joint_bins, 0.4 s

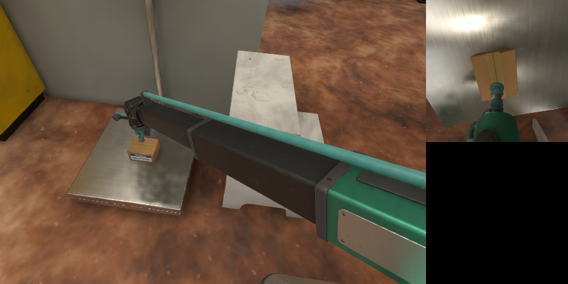R joints -48 66 289 289 0 -59 132, 714 736 174, 8 9 -99, 99 10 9, 40. Torso joints 296. Camera 57 390 957, 66 5 -75, 13 -99 5

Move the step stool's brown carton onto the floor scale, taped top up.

128 130 102 102 128 177 128 255 128
